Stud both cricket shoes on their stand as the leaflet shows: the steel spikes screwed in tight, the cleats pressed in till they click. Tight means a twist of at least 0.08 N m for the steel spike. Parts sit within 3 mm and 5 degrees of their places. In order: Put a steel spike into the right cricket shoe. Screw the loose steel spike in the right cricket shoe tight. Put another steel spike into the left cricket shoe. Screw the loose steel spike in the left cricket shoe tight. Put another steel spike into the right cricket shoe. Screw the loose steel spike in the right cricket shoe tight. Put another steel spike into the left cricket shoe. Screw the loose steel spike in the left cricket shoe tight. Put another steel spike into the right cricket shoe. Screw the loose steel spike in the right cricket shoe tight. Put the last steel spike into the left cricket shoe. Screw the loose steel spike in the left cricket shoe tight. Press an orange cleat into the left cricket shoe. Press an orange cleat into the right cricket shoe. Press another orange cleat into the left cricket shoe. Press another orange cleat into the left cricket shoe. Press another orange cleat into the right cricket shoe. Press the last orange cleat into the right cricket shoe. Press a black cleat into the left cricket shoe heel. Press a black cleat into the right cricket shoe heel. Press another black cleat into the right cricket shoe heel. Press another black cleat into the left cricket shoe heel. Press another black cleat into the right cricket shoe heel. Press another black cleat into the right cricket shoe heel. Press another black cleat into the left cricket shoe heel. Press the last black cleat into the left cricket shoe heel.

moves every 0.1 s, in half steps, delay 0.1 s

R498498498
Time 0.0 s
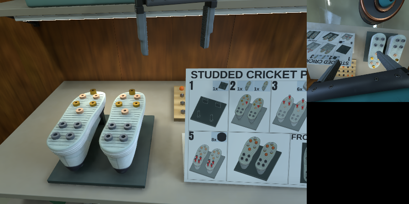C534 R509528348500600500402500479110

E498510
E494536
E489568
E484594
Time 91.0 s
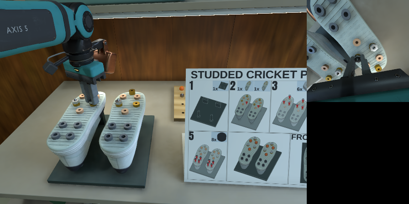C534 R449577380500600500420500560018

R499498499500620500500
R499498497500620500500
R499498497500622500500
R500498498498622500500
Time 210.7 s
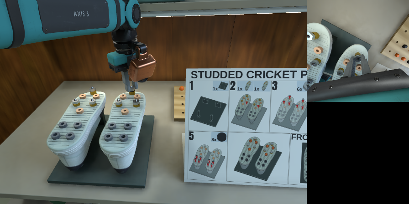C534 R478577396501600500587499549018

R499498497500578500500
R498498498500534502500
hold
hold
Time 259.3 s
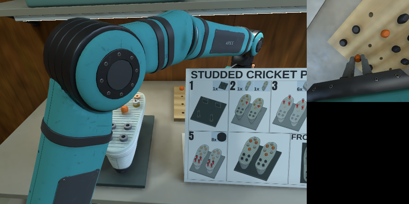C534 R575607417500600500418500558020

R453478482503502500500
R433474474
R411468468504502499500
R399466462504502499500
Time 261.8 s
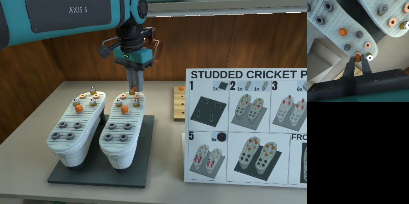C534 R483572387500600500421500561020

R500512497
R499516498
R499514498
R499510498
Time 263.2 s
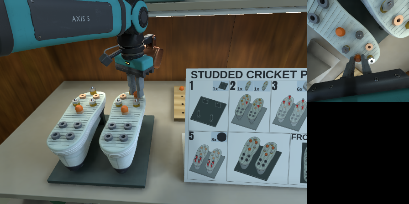C534 R483577388500600500421500561020

hold
R499520498
R499512498
R499504498498500501504
R499498498
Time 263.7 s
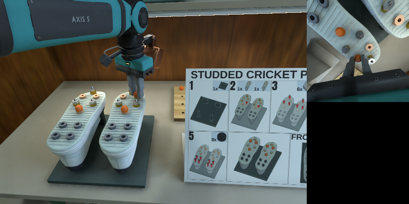C534 R483578387500600500421500561020

R499494498
R499492498
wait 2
R499492498502500499510
R499490498500500500506
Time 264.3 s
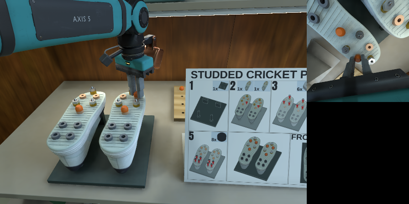C534 R483578387500600500421500561020

R499490498500500500500
R499492498
R498486497
R500478497500500500505
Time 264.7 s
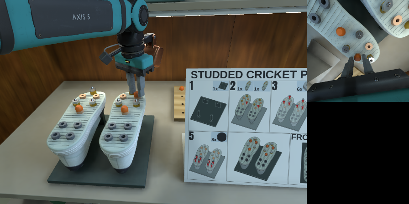C534 R483576388500600500421500561026

R511472504
R526470510503502500500
R543482517503504500500
R558498523503506500500
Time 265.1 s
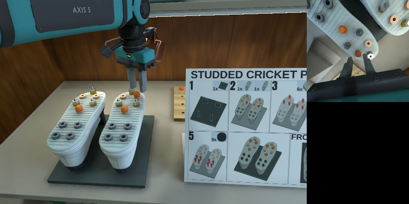C534 R485572389500600500421500562031

R574524528503508500500
R586546530504508499500
R594562531504508499500
R597568530506510498500
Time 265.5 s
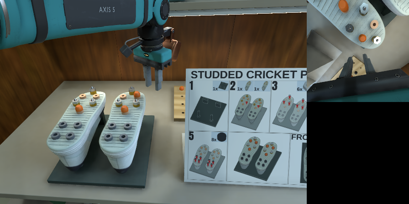C534 R499576394499600502424498565031

R597568532506510498500
R596568534504510499500
R596564541501508499500
R597560545500510500500
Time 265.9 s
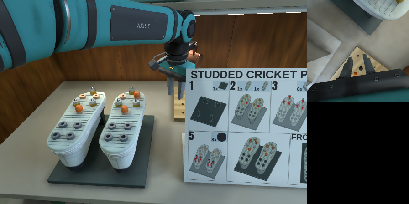C534 R517589400500600505428496570031

R598550552499510499500
R597542555496510499500
R590532556493508499500
R579526550493506499500
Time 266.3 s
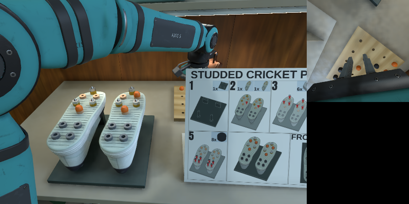C534 R536600410500600504433497574031

R558518537496504499500
R537512524498504499500
R517504511
R506500502
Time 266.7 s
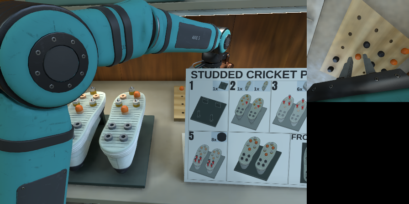C534 R549604418500600500436500577031

hold
hold
hold
R498506499
R498516499
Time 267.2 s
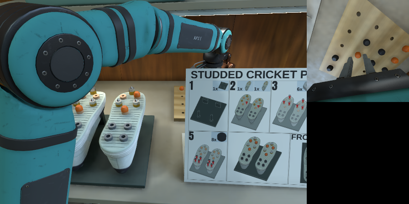C534 R550605419500600500436500577031

R498522499
R498522499
R498516499
R498510499
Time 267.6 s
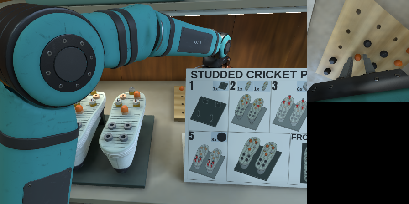C534 R550609419500600500436500577031

R498504499
hold
hold
R500496497500500500478
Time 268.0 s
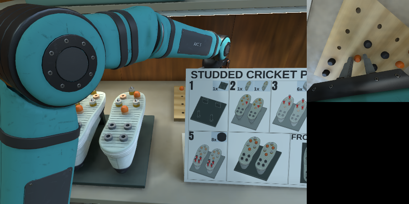C534 R550611419500600500436500577031

hold
hold
R498498499
R498496499
R498484499
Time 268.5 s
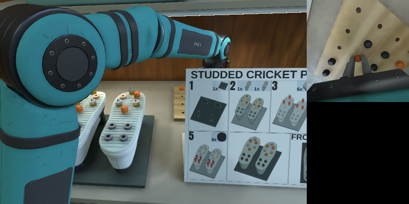C534 R550610419500600500436500577020

R498472499
R498474499
hold
hold
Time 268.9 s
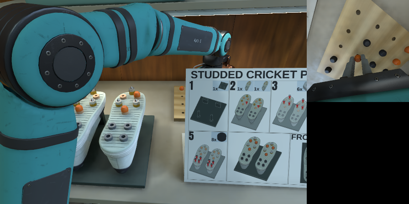C534 R550607419500600500436500577020

hold
R489490491
R478482482503500500500
R457470470506500499500
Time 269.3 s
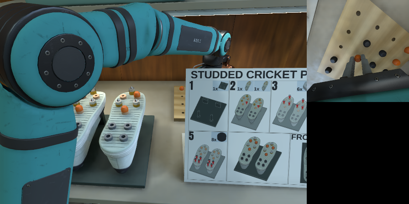C534 R549607419500600500436500577020

R436462458506500499500
R416458448507500501500
R404456444507500501500
R398452444506500499500
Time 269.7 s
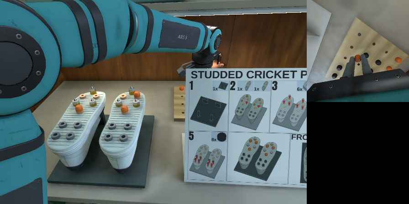C534 R536600411500600504436497577020

R396448450503500500500
R395440460
R396434466499500502500
R396430471496500502500
